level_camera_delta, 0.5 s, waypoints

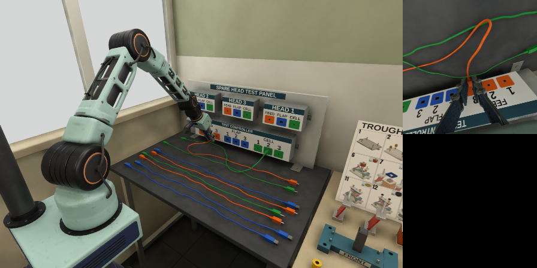R 32 497 1043, 35 82 45, -78 0 63, 13. Base. Camera 570, -1 41 91, 100 3 0

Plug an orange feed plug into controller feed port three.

R505496505499499500487 B500500500
